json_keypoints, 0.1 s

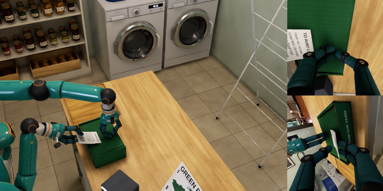R 444 -10 984, 79 2 -61, -61 18 -78, 14, tips 0 -16 145, 12 15 146, -12 15 147. L 597 -20 943, 0 0 -100, 100 4 0, 2, tips 0 10 143, 12 -9 145, -12 -10 145. Base. Camera 334 -995 2044, 31 69 -65, 91 -40 0
{"right": {"points": [349.3, -12.1, 1057.4, 454.2, -13.2, 996.8, 433.8, -7.3, 970.7], "thumb": [0.0, -15.8, 145.3], "index": [11.5, 15.3, 146.2], "middle": [-11.5, 14.6, 146.5]}, "left": {"points": [597.3, -19.8, 1063.4, 607.9, -19.5, 943.4, 585.9, -20.5, 943.5], "thumb": [0.0, 9.6, 142.7], "index": [11.5, -9.3, 144.7], "middle": [-11.5, -10.0, 144.8]}, "base": [0.0, 0.0, 0.000]}

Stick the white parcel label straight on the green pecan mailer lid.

{"right": {"points": [351.5, -11.7, 1057.4, 456.3, -12.8, 996.7, 436.1, -6.9, 970.8], "thumb": [0.0, -15.5, 145.3], "index": [11.5, 15.2, 146.2], "middle": [-11.5, 14.9, 146.6]}, "left": {"points": [597.7, -19.4, 1056.0, 609.5, -18.8, 935.9, 583.5, -20.0, 936.1], "thumb": [0.0, 12.0, 144.2], "index": [11.5, -10.1, 145.0], "middle": [-11.5, -11.2, 145.2]}, "base": [-0.1, 0.0, 0.000]}
